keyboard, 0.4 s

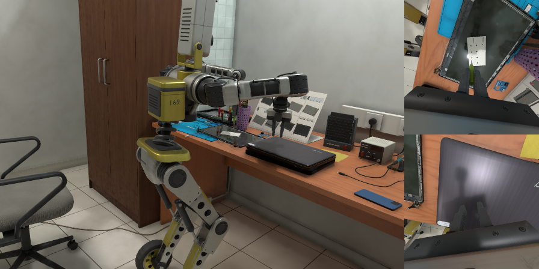R 384 463 1588, 2 100 5, 93 0 -37, 26. L 199 425 1833, -2 100 1, 56 0 83, 10. Base. Camera 1320, 1 29 96, 100 -4 0

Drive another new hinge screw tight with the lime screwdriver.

L> a1 f13 w1 x10
